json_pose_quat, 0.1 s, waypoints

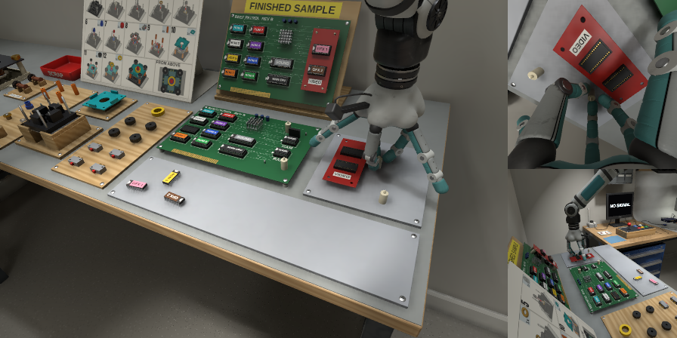R 734 -39 21, 0 0 -100, 99 16 0, 20, tips 0 -18 146, 112 -36 129, 11 15 147, -10 15 147, -113 -37 129. Camera 269 -257 406, 48 60 -64, 74 -67 -7
{"arm": {"position": [0.734, -0.039, 0.021], "rotation": [0.001, 0.649, 0.761, 0.000], "gripper": 0.020, "thumb": [0.000, -0.018, 0.146], "index": [0.112, -0.036, 0.129], "middle": [0.011, 0.015, 0.147], "ring": [-0.010, 0.015, 0.147], "little": [-0.113, -0.037, 0.129]}}

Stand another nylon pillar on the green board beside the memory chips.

{"arm": {"position": [0.733, -0.039, 0.018], "rotation": [0.001, 0.649, 0.761, 0.001], "index": [0.113, -0.036, 0.129], "middle": [0.011, 0.014, 0.146], "ring": [-0.010, 0.014, 0.147], "little": [-0.113, -0.036, 0.129]}}
